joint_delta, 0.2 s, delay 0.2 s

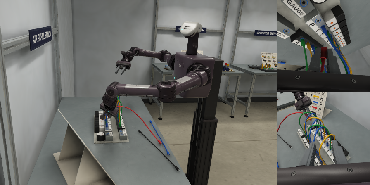R joints 108 95 -99 108 -46 41 -115, 497 -309 346, 44 76 -47, 87 -50 0, 33. L joints 79 33 -84 64 -64 30 -3, 598 73 155, -4 -69 -72, 80 -45 39, 12. Torso joints 771. Base. Camera 705 1451 742, -20 -93 -30, -98 19 5

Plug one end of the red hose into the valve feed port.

L435466555465518434701488 B500500500
